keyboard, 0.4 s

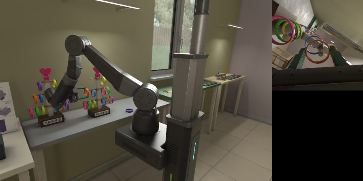R -349 332 1104, 64 13 76, -40 -79 47, 60. Base. Camera 522, 1 27 96, 100 -3 0

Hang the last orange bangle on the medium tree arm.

> d10 f10 w9 x4
